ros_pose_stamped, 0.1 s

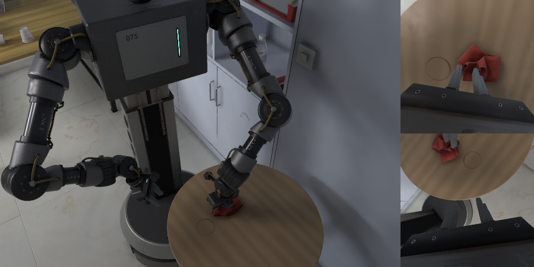R 284 -106 743, 22 42 -88, 88 -47 0, 41. L 371 102 676, -25 -3 -97, -12 99 0, 25. Base. Camera 1042 -247 1818, -65 28 -70, 42 91 -3
right_pose: {position: {x: 0.2841, y: -0.1064, z: 0.7426}, orientation: {x: -0.829, y: -0.501, z: -0.212, w: 0.127}}
right_gripper: {position: 0.0405}
left_pose: {position: {x: 0.3712, y: 0.1023, z: 0.6756}, orientation: {x: 0.058, y: -0.990, z: 0.008, w: 0.125}}
left_gripper: {position: 0.0251}
base: {forward: 0.0000, left: 0.0000, turn_left: 0.000}

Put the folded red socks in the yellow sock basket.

right_pose: {position: {x: 0.2840, y: -0.1067, z: 0.7425}, orientation: {x: -0.829, y: -0.501, z: -0.212, w: 0.127}}
left_pose: {position: {x: 0.3738, y: 0.0784, z: 0.6755}, orientation: {x: 0.059, y: -0.990, z: 0.008, w: 0.125}}
